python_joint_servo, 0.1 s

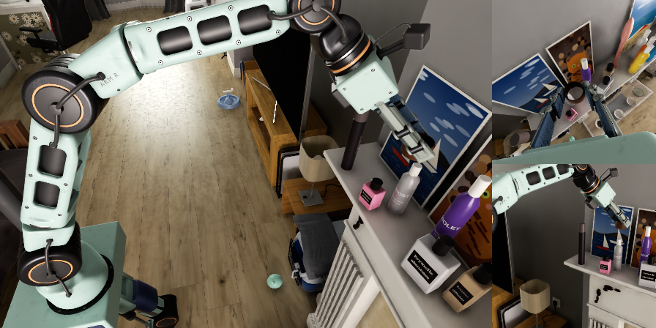R joints -14 22 -21 59 -8 57 -157, 715 -73 238, 65 -28 -70, -40 -92 -1, 44. Torso joints 407. Camera 370 -394 555, 13 71 -69, 98 -20 -3
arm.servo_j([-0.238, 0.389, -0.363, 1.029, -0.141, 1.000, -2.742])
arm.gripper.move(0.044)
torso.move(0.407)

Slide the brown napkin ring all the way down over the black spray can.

arm.servo_j([-0.332, 0.415, -0.363, 0.986, -0.207, 1.048, -2.635])
arm.gripper.move(0.036)
